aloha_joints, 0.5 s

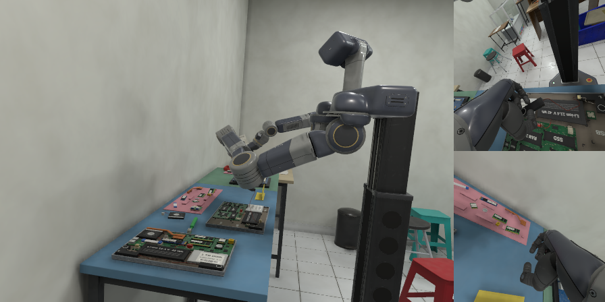R joints 95 103 -102 109 77 -42 36, 432 -428 152, 0 1 -100, 98 -20 0, 12, tips 18 28 106, 17 66 108, 6 43 74, -10 41 66, -21 39 60. L joints -6 66 -61 67 92 -105 -75, 365 -87 120, -1 12 -99, 86 51 5, 6, tips 18 -32 107, 18 -60 108, 6 -45 64, -10 -42 57, -22 -42 52. Torso joints 604. Base. Camera 260 1132 404, 17 -98 -11, -98 -18 7
[-0.109, 1.159, -1.064, 1.165, 1.600, -1.833, -1.315, 0.06, 0.018, -0.032, 0.107, 0.018, -0.060, 0.108, 0.006, -0.045, 0.064, -0.010, -0.042, 0.057, -0.022, -0.042, 0.052, 1.651, 1.791, -1.787, 1.906, 1.345, -0.726, 0.624, 0.12, 0.018, 0.028, 0.106, 0.017, 0.066, 0.108, 0.006, 0.043, 0.074, -0.010, 0.041, 0.066, -0.021, 0.039, 0.060, 0.604, 0.000, 0.000, 0.000]

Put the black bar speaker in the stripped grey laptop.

[-0.539, 1.208, -1.157, 0.687, 1.594, -1.916, -1.870, 0.00, 0.017, -0.035, 0.104, 0.019, -0.055, 0.106, 0.006, -0.045, 0.064, -0.010, -0.043, 0.057, -0.021, -0.041, 0.053, 1.652, 1.794, -1.784, 1.908, 1.349, -0.728, 0.624, 0.13, 0.018, 0.028, 0.106, 0.017, 0.067, 0.108, 0.006, 0.043, 0.075, -0.010, 0.041, 0.066, -0.021, 0.039, 0.060, 0.602, 0.000, 0.000, 0.000]
